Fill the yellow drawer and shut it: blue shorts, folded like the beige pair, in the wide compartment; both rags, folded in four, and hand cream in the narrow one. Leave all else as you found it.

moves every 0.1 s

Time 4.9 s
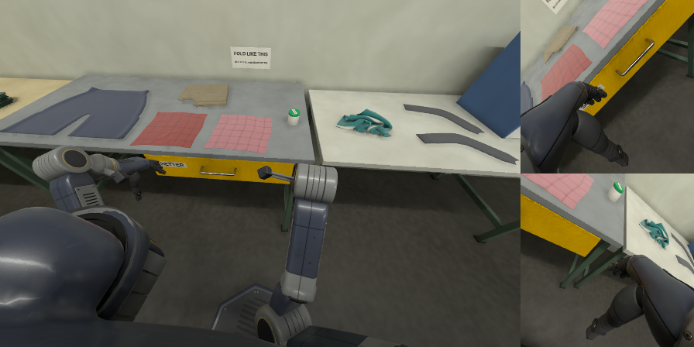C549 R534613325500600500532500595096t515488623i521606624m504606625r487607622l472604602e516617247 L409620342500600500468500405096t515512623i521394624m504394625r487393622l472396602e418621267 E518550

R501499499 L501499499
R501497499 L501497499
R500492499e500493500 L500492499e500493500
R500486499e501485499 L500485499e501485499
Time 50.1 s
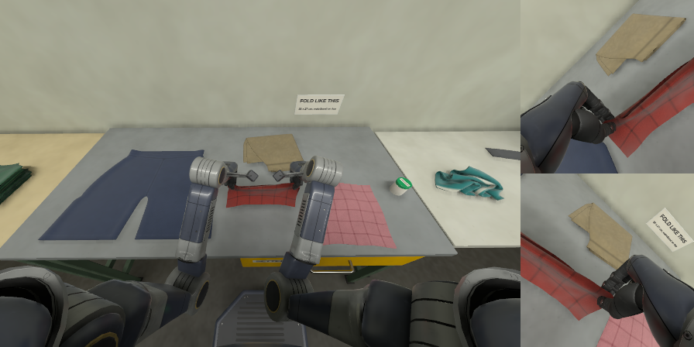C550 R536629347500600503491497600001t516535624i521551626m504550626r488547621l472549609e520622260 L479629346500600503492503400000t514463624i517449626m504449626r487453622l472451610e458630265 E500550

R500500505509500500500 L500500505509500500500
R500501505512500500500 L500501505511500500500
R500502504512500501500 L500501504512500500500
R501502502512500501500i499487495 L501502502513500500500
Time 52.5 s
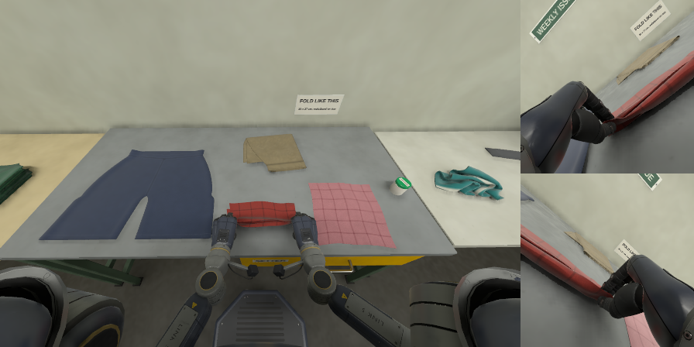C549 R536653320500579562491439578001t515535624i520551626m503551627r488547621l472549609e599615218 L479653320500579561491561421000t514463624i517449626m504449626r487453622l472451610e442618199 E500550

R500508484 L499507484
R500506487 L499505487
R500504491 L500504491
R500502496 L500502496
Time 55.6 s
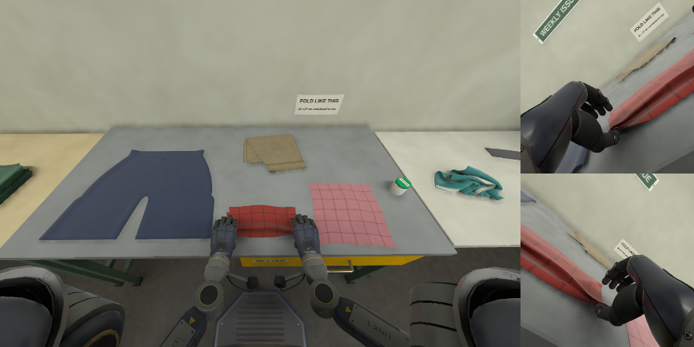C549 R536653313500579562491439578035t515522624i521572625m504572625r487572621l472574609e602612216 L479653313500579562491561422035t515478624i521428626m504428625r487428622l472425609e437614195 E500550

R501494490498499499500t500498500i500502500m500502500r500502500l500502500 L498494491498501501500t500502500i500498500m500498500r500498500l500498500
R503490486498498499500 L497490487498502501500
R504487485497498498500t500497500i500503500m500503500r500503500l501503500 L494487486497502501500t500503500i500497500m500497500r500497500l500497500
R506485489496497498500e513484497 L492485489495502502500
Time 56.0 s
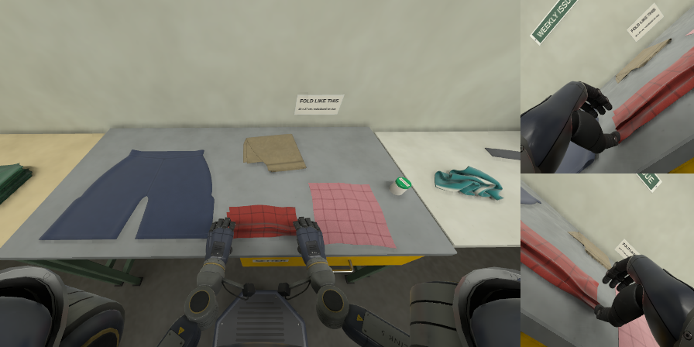C549 R538648308500581558488442581040t515519624i521575625m504575625r487575621l472577609e605608214 L477648308500581558488558419041t515481624i521425626m504425625r487425622l472423609e437609190 E500550

R507484494494496497500t500496500i500503500m500503500r500503500l500503500 L491484495494503503500t500503500i500497500m500497500r500497500l501497500
R509483498492495497500 L490482498493505503500
R510483500492495497500t501497500i500503500m500503500r500503500l500503500 L488482499492506503500t500503500i500497500m500497500r500497500l500497500
R509483500492495497500 L488484499492505502500
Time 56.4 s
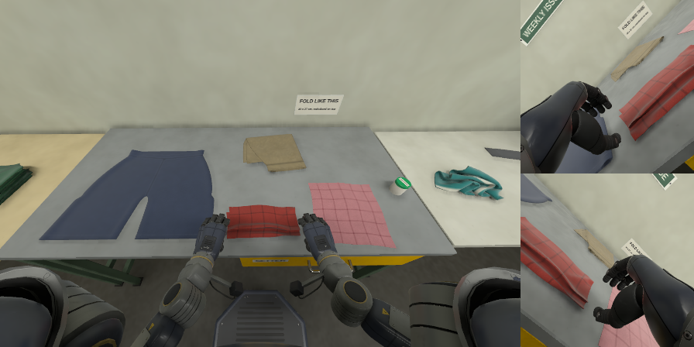C549 R542641306499587549480452585047t515516624i521578625m504578625r487578621l472580609e611601213 L473641306500587549480548415047t515484624i521422626m504422625r487422622l472420609e430607190 E500550

R509484500493495497500t500498500i500502500m500502500r500502500l500502500 L489485499493505502500t500503500i500498500m500498500r500498500l500498500
R509487500495496498500 L491488500494504502500
R507490500496498499500t500499500 L494491500496502502500
L497495500498501501500
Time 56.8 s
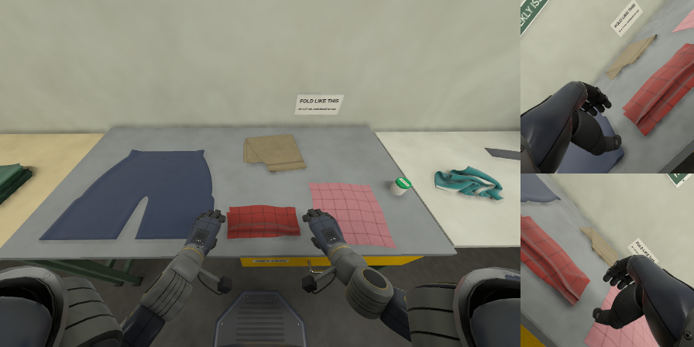C549 R545636306499591542474460588050t515515624i521579625m504579625r487579621l472581609e618594217 L469636306500591542474541412050t514486624i521421626m504421625r487421622l473418609e418607197 E500550

hold
R500500499
hold
hold
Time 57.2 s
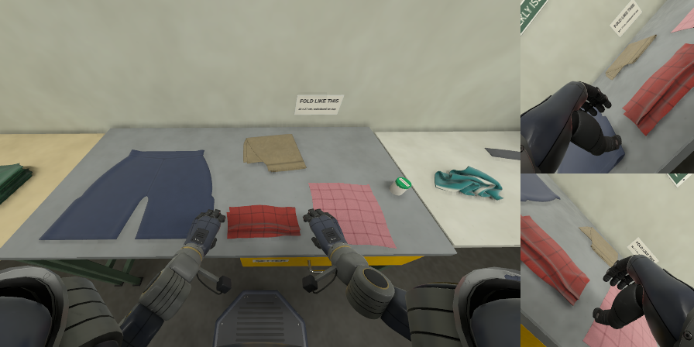C549 R546636306500591542475459588050t515515624i521579625m504579625r487579621l472581609e618593217 L469636306500591542474541412050t514486624i521421626m504421625r487421622l473418609e417607198 E500550

B500495500
B500486500
B500476500
L504499499 B500467500
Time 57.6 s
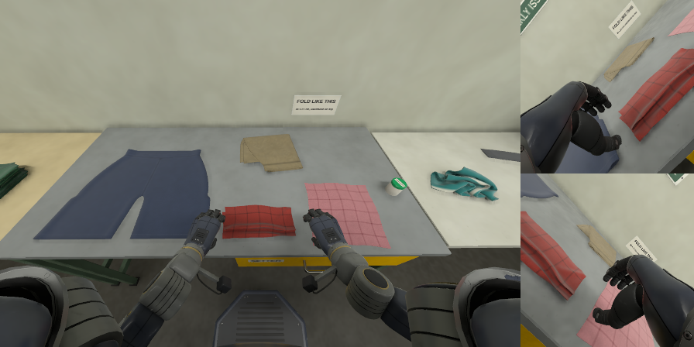C549 R546636306500591542474460588050t515515624i521579625m504579625r487579621l472581609e618593217 L470637306500591542474541412050t514486624i521421626m504421625r487421622l473418609e417607198 E500550

B500458500
B500451500
B500445501
B500440501
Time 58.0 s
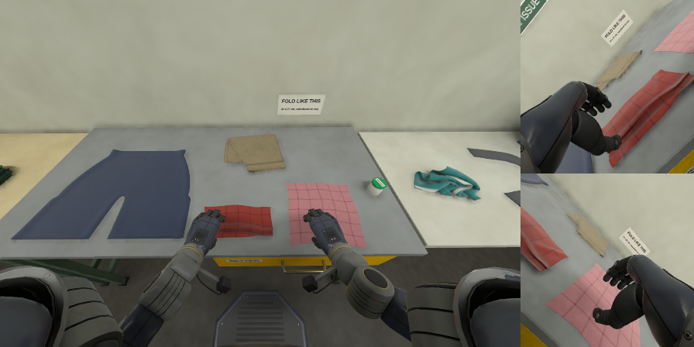C549 R546636306500591542475460588050t515515624i521579625m504579625r487579621l472581609e615593217 L470636306500591542474541412050t514486624i521421626m504421625r487421622l473418609e415607197 E500550

B500437500
B499436500
B499435500
B500436501
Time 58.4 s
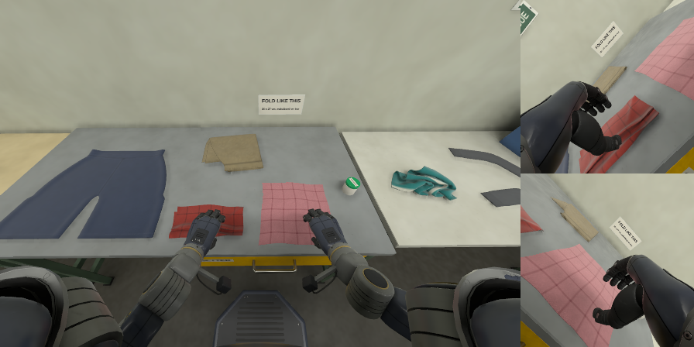C549 R545636306500591542475459588050t515515624i521579625m504579625r487579621l472581609e614593217 L469636306500591542474541412050t514486624i521421626m504421625r487421622l473418609e414607197 E500550

B500439501
B500444500
B500450500
B500457500
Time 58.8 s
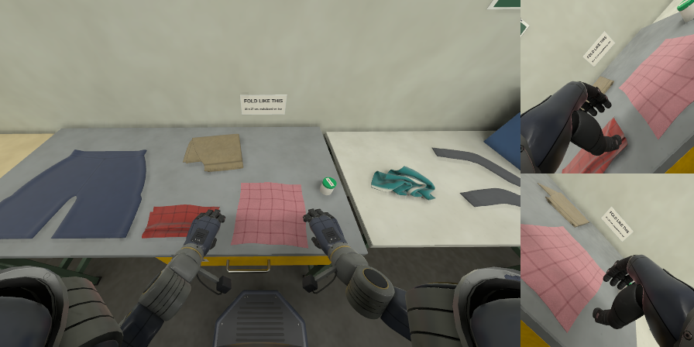C549 R545637306499591542475459588050t515515624i521579625m504579625r487579621l472581609e614593217 L469636306500591542474540412050t514486624i521421626m504421625r487421622l473418609e414607197 E500550

B500464500
B500473500
B500483500
hold
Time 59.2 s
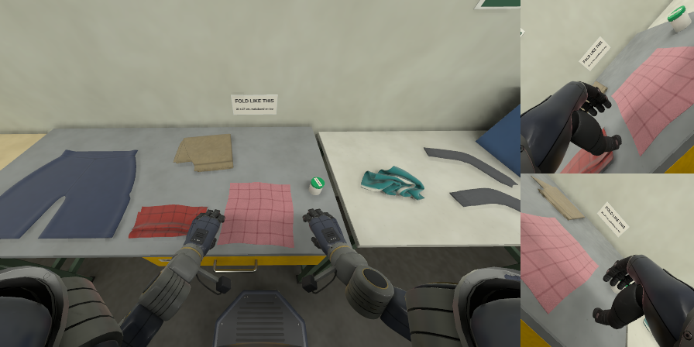C549 R545637306499591542475459588050t515515624i521579625m504579625r487579621l472581609e616594217 L469636306500591542474540412050t514486624i521421626m504421625r487421622l473418609e415607197 E500550

hold
hold
hold
R502500500
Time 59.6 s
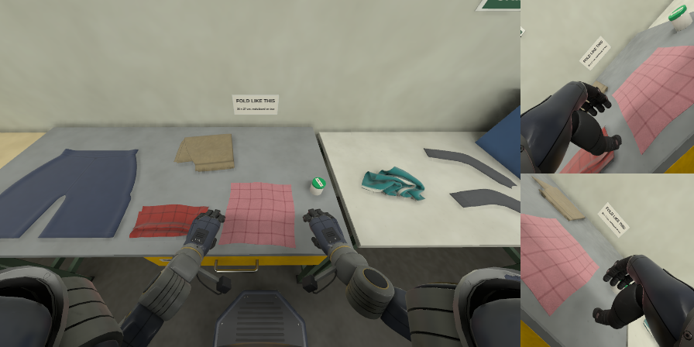C549 R546636306500591542474459588050t515515624i521579625m504579625r487579621l472581609e618593217 L470636306500591542474541412050t514486624i521421626m504421625r487421622l473418609e418607197 E500550

hold
hold
hold
hold
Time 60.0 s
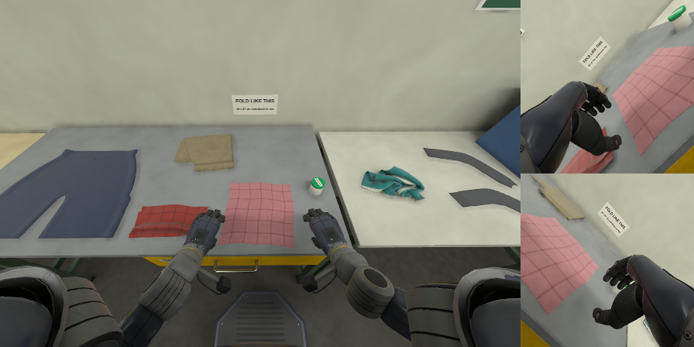C549 R545636306500591542475459588050t515515624i521579625m504579625r487579621l472581609e618593217 L469636306500591542474541412050t514486624i521421626m504421625r487421622l473418609e417607197 E500550

R496500507498501500500t500499500i500501500m500501500r500501500l500501500 L500500508498499500500i500499500m500499500r500499500l500499500
R494500514496503500500t500498500i500502500m500502500r500502500l500502500 L502501516496499500500t501501500i500498500m500498500r500498500l500498500
R491502522494504501500 L504502525494498499500
R488504527492505501500t500498500i500502500m500502500r500502500l500502500e483536539 L504504531492497499500t500502500i500498500m500498500r500498500l500498500
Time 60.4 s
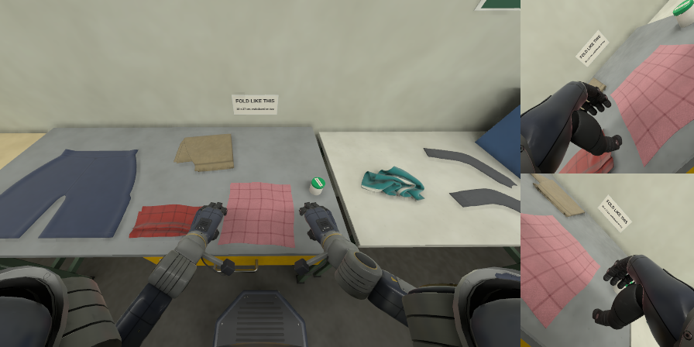C549 R543637313500594535479466591053t515513624i521581625m504581625r487581621l472583609e616601226 L470637314500593536477535409053t515487624i521419626m504419625r487419622l472416609e420616207 E500550

R486506528491505501500 L505506532491497499500t500502500
R487508525492505501500t500498500i500502500m500502500r500502500l500502500e465538526 L505508529491497499500t500503500i500498500m500498500r501498500l500498500
R489509522492506501500t500498500r500502500e457539513 L504509526491497499500
R490510520492506501500t500497500i500502500m500502500r500503500l500502500e449537507 L504510523492497499500t500502500i500498500m500498500r500497500l500498500
